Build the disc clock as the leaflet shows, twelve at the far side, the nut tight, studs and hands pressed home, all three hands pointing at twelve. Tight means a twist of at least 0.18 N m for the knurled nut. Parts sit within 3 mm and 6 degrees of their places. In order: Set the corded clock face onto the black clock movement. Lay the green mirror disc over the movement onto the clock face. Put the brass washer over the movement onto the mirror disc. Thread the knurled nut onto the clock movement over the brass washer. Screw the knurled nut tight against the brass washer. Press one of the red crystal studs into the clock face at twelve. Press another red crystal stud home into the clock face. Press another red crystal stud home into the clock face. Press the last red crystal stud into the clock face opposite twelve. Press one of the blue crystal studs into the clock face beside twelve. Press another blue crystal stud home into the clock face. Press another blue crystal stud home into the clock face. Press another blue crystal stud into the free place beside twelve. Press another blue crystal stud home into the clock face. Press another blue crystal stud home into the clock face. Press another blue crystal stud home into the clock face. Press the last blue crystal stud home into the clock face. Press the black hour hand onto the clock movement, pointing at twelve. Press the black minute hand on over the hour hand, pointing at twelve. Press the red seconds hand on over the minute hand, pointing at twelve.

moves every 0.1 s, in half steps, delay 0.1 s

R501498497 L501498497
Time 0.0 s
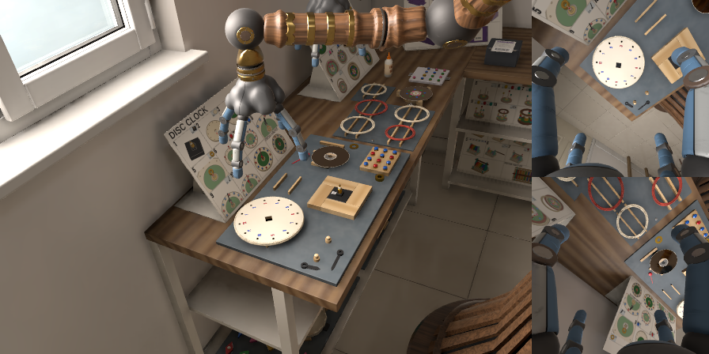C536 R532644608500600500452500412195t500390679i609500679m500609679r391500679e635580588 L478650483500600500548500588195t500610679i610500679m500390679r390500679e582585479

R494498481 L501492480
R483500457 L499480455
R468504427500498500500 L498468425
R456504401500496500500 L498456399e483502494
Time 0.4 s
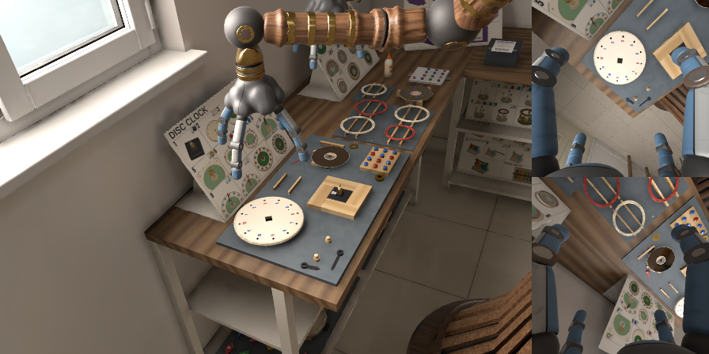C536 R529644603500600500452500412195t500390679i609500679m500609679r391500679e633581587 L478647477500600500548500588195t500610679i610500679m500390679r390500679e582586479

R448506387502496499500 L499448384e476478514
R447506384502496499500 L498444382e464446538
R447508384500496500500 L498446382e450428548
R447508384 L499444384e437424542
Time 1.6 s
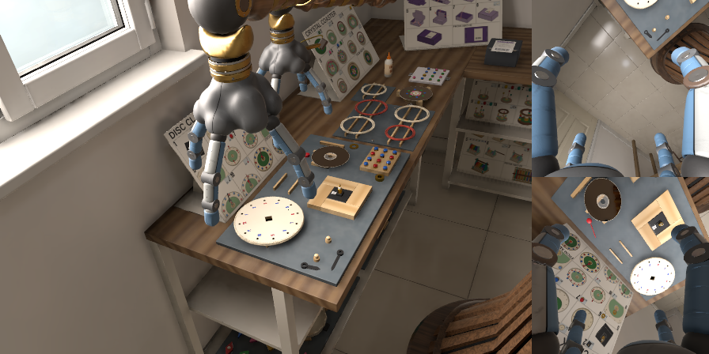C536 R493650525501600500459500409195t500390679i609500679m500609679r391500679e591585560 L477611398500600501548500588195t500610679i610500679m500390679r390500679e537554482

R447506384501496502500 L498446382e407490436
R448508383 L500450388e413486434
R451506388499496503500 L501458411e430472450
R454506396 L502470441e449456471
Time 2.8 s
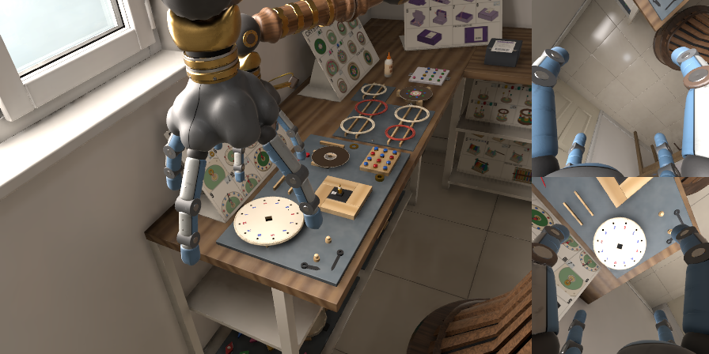C536 R475653485500600500463500407195t500390679i609500679m500609679r391500679e567577534 L477599371500600500548500588195t500610679i610500679m500390679r390500679e514544466

L504496500
R506496504
L505496502
hold
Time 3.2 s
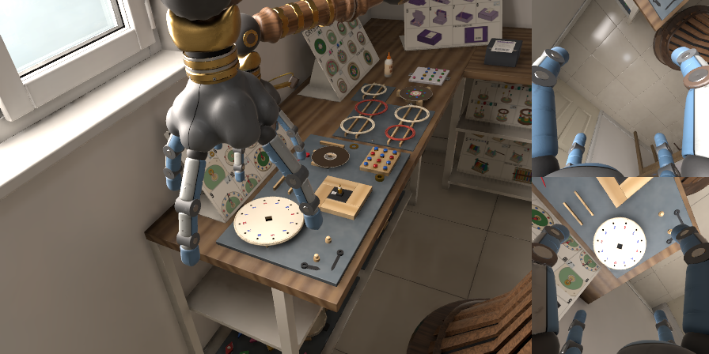C536 R475653485500600500463500407195t500390679i609500679m500609679r391500679e568578535 L477598370500600500548500588195t500610679i610500679m500390679r390500679e514544466

hold
hold
hold
R504504500e496502500 L504504500e500506500
R504516500e496514500 L504514500e500518500
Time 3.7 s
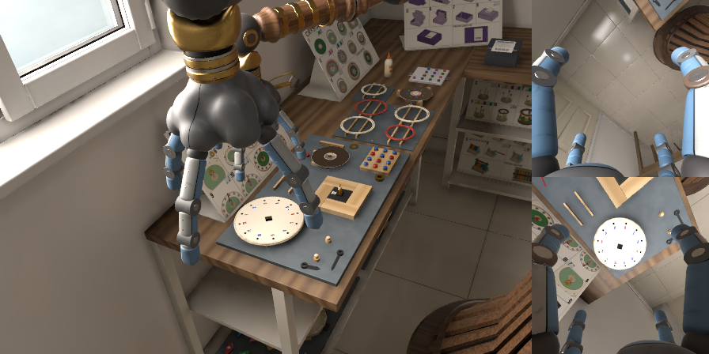C536 R475653485500600500463500407195t500390679i609500679m500609679r391500679e568578535 L477598371500600500548500588195t500610679i610500679m500390679r390500679e514544466

R503526501e497526497 L504526500e500530500
R503536501e496534495 L503536501e500538500
R503546501e498540494 L503546501e503546501
R504550500e497542493 L503550501e503550501
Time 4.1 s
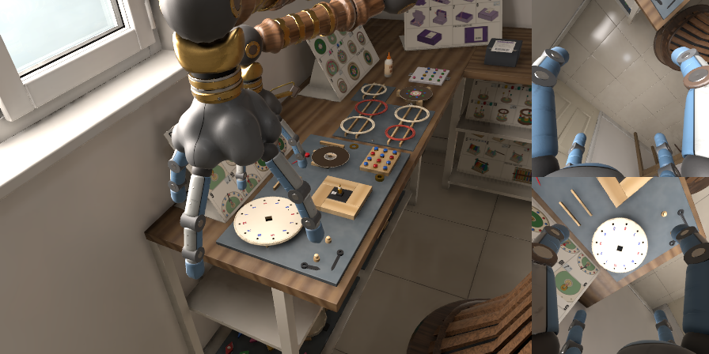C536 R476660485500600500463500407195t500390679i609500679m500609679r391500679e568583535 L477606371500600500548500588195t500610679i610500679m500390679r390500679e514550466

R504544500e498540494 L504544500e503546501
R503538501e497538497 L504538500e501540502
R503540501e497540497 L504540500e501542502
R504542500e497542497 L505542502e500546500
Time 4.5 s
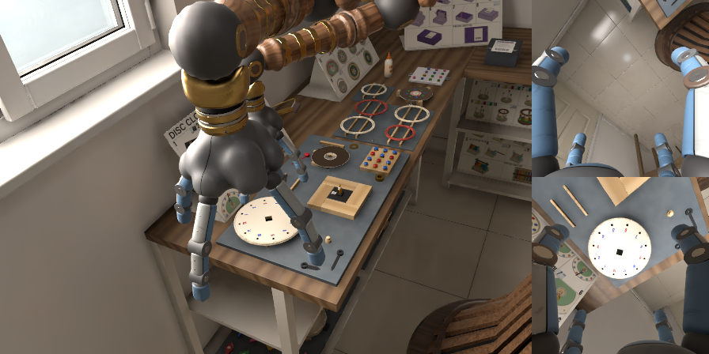C536 R476671485500600500463500407195t500390679i609500679m500609679r391500679e568593535 L477616370500600500548500588195t500610679i610500679m500390679r390500679e514560466

R504542500e497542497 L503542501e502546499
R503540501e496540495 L503540501e500544500
R503540501e496540495 L504540500e500544500
R503542501e496540495 L504542500e503544501
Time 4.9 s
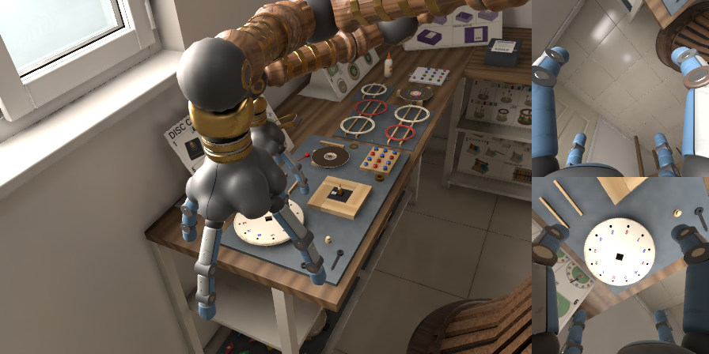C536 R476682485500600500463500407195t500390679i609500679m500609679r391500679e568605535 L477627371500600500548500588195t500610679i610500679m500390679r390500679e514572466

R503542501e497538497 L503540501e502544499
R503538501e497538497 L503538501e500542500
R503536501e497540497 L503538501e500542500
R504542500e497540497 L504540500e500544500
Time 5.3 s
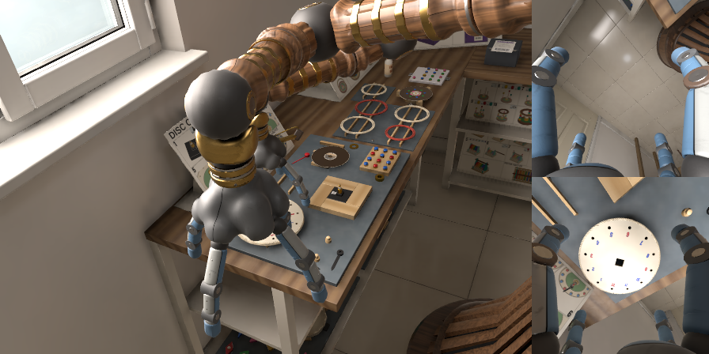C536 R476690485500600500463500407195t500390679i609500679m500609679r391500679e568612535 L477635371500600500548500588195t500610679i610500679m500390679r390500679e514579466

R504542500e497540497 L504540500e500544500
R503538501e497540497 L503538501e500542500
R503530501e495538498 L503530501e498538501
R503518501e496526500 L503520501e498526501
